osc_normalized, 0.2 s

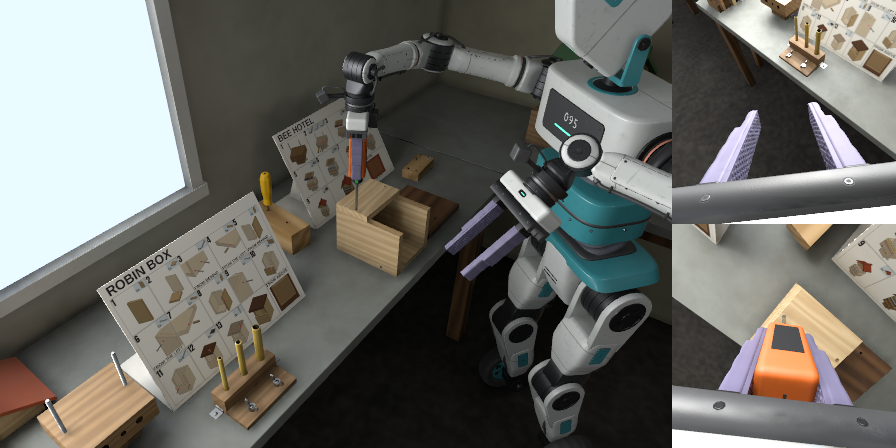R 580 -175 281, 1 0 -100, -34 -94 0, 42. L 515 281 356, 71 0 -71, 0 -100 0, 59. Base. Camera 890 928 985, -18 -77 -61, -97 23 -1

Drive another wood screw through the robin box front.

[0.000, 0.000, 0.000, 0.000, 0.000, 0.000, 0.50, 0.000, 0.000, 0.000, 0.000, 0.000, 0.000, 0.07, 0.000, 0.000, 0.000]
